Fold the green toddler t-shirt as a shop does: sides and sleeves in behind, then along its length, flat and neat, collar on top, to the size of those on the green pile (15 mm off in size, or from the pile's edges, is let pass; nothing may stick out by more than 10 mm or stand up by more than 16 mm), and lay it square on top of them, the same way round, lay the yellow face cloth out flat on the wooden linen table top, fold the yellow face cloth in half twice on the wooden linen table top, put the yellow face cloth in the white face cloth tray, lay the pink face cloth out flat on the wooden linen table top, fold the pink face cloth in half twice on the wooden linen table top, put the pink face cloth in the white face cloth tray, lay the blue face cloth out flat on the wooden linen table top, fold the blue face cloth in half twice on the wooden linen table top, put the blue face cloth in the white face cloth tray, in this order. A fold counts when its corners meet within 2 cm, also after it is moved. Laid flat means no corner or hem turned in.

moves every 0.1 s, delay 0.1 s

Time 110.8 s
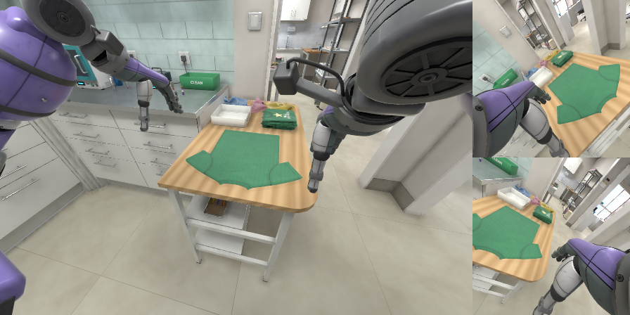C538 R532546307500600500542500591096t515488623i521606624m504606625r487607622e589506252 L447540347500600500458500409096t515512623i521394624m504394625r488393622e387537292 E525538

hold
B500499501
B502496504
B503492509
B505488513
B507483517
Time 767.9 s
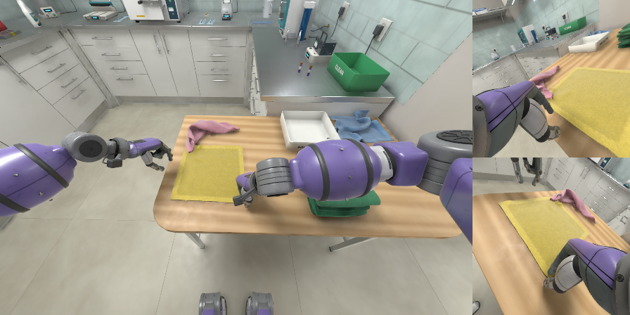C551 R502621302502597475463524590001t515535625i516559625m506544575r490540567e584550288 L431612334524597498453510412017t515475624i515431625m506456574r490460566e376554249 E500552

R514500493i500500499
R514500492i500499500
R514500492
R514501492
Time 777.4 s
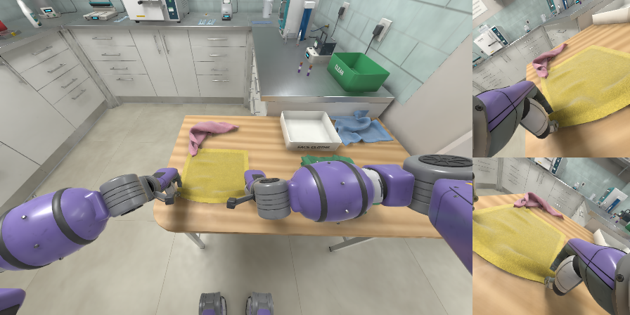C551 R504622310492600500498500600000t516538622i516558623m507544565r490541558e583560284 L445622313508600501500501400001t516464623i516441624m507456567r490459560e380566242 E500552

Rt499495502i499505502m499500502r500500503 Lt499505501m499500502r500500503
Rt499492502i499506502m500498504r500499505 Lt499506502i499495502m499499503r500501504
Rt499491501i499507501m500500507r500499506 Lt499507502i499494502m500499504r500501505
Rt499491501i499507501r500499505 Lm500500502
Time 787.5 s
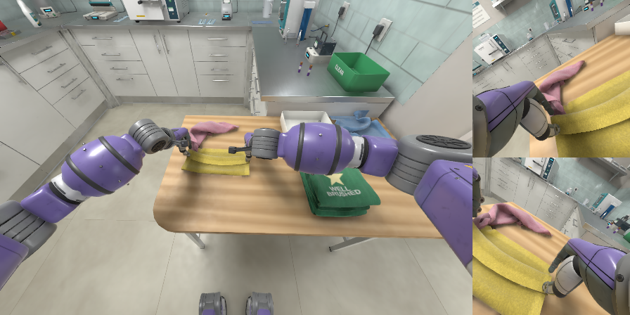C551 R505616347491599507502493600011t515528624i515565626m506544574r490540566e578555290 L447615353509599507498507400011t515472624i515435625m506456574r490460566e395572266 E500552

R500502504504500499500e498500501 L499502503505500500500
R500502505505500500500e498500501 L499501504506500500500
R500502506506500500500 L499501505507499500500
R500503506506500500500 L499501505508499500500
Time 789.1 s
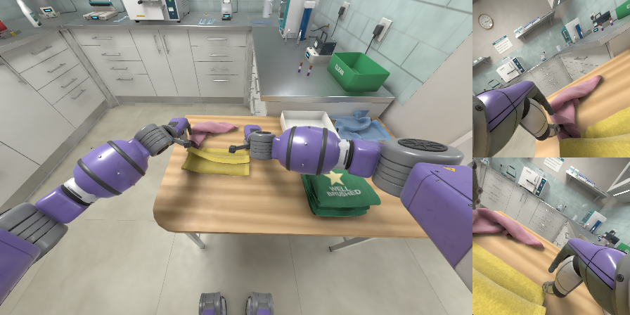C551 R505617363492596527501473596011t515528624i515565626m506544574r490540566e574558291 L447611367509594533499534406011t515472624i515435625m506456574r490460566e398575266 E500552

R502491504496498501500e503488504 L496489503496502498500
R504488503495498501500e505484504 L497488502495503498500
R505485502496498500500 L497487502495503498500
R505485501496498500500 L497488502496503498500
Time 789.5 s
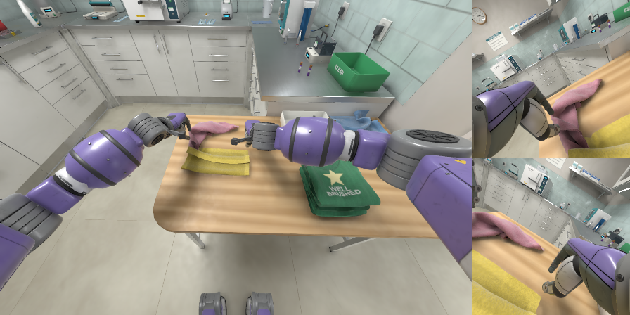C551 R506613364490597522499478598011t515528624i515565626m506544574r490540566e574554292 L446607369512595528496529404011t515472624i515435625m506456574r490460566e397571269 E500552

R505485501496498501500 L498489501497502498500
R503487500497498501500 L499489501497502499500
R502492500 L499493500
R501496500
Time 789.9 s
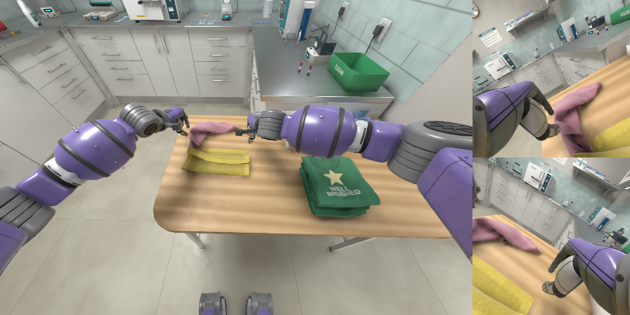C551 R508608364489598517497482598011t515528624i515565626m506544574r490540566e577549293 L445602369515596523493524403011t515472624i515435625m506456574r490460566e395567271 E500552

hold
hold
L501500498502500500500t500503500i499497500
L503500495503500501500
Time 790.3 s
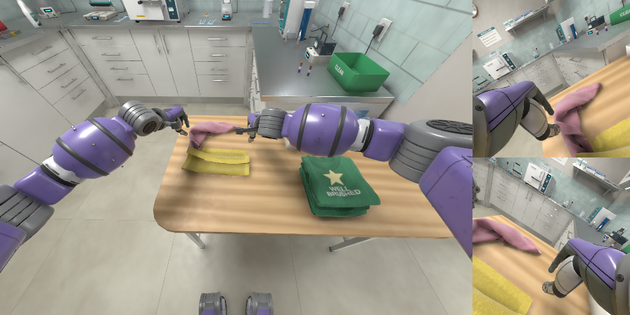C551 R508607364489598517497482598011t515528624i515565626m506544574r490540566e577549293 L445602369515596524493525403012t515472624i515434625m506456574r490460566e395567270 E500552

L504501491505499501500t500506500i499494500
L504501490506499502500t500502500i500498500
L505502488506499502500t500507500i500493500
L505501488506499502500t500502500i500498500
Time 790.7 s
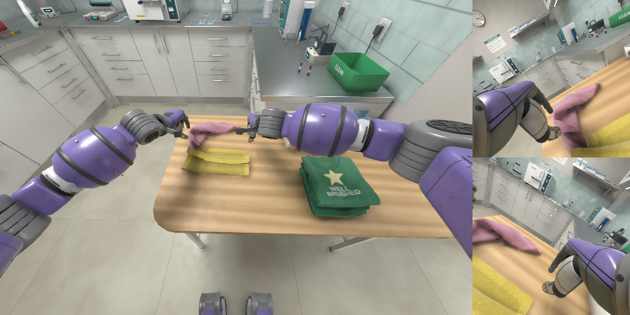C551 R508607364489598517497482598011t515528624i515565626m506544574r490540566e577549293 L446603366513595530494531405018t515476624i515430625m506456574r490460566e394569267 E500552

L505502487507499502500t500507500i500493500
L505503485508499502500t500502500i500498500
L504506483t500507500i500493500
L504510483502500500500t501507500i500494500
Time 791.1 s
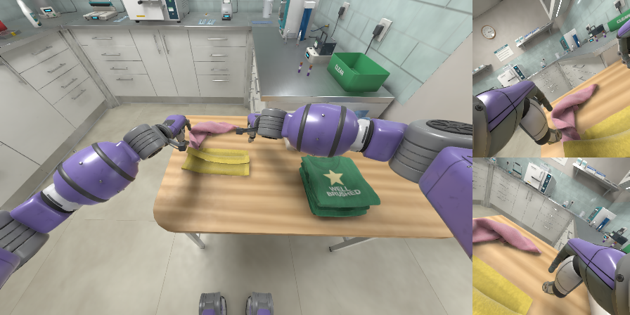C551 R508607364489598517497482598011t515528624i515565626m506544574r490540566e577549293 L448604359510591540494540409028t514482624i515423626m506456574r490460566e393574260 E500552

L503515485e497504489
L502518488
L501519493t500501500i500499500
L501518498
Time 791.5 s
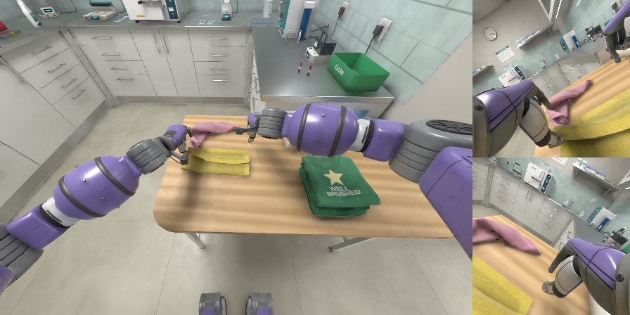C551 R508607364489598517497482598011t515528624i515565626m506544574r490540566e577549293 L449609354510591540494541409036t515488624i515418626m506456574r490460566e392575257 E500552

L500515501
L500513501
L500508502
L500502505
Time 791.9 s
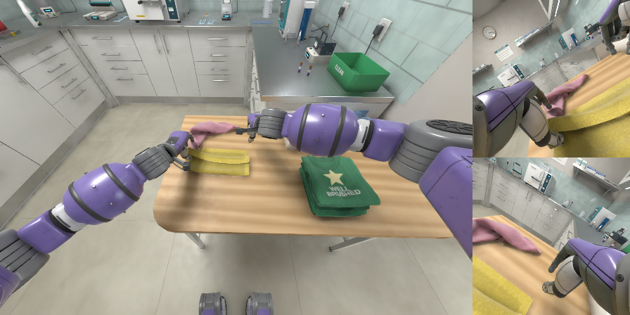C551 R508607364489598517497482598011t515528624i515565626m506544574r490540566e577549293 L449615354510591540494541409037t515489624i515418626m506456574r490460566e394578255 E500552

L500499507
L500499507
L500500506
L500499506
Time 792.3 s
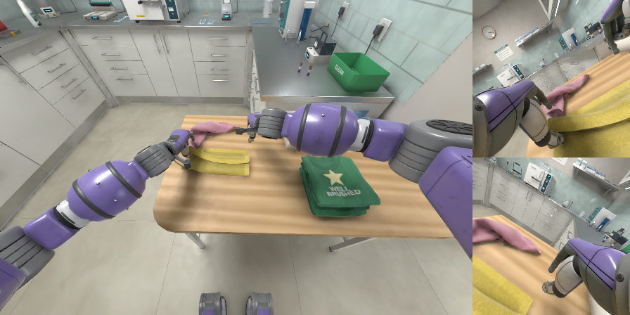C551 R508607364489598517497482598011t515528624i515565626m506544574r490540566e577549293 L449615357510591540494541409037t515489624i515418626m506456574r490460566e395578257 E500552

L500496505
L500492505
L499491504
L500492504
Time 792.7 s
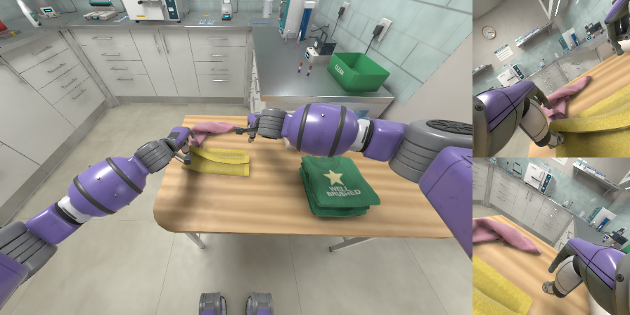C551 R508607364489598517497482598011t515528624i515565626m506544574r490540566e577549293 L449613359510591540494541409037t515489624i515418626m506456574r490460566e396577259 E500552

L500495503
hold
L500499500
hold
hold
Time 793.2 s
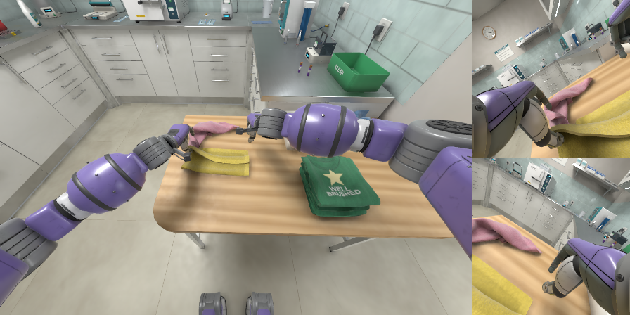C551 R508607364489598517497482598011t515528624i515565626m506544574r490540566e577549293 L449612360510591540494541409037t515489624i515418626m506456574r490460566e396577259 E500552

R501500500 L501497500
R502500500499499500500 L501493501500500501500
R503499499 L502491502
R503499499t500499500i499501500 L502492503
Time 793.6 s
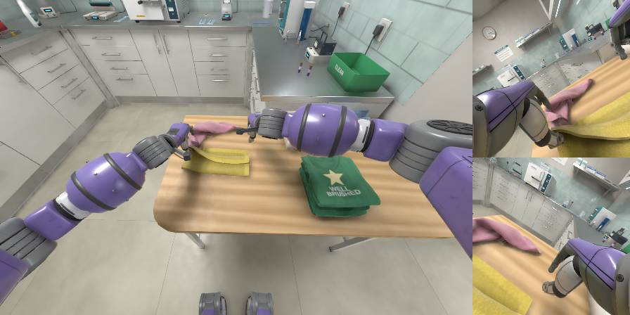C551 R508608364489598517496483598011t515528624i515565626m506544574r490540566e578548293 L450610360510591540494541409037t515489624i515418626m506456574r490460566e396576260 E500552

R503499499 L503494505
R503499499499499501500i500502500 L504495508
R504498498 L505497511
R504498498499499501500t500499500 L506498512
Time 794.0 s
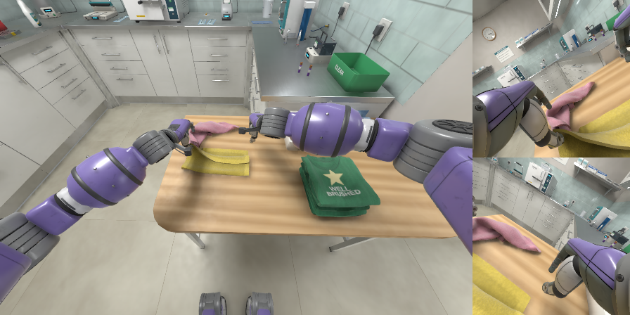C551 R510607364488598516495484599012t515527624i515566626m506544574r490540566e580548292 L451607363509591540494541409037t515489624i515418626m506456574r490460566e397576263 E500552

R505498499 L507500508
R505499499499499500500t501498500i500501500 L508502502
R505498498499499500500 L511505498
R505498498499499501500t500498500i499502500 L514507496e507505501
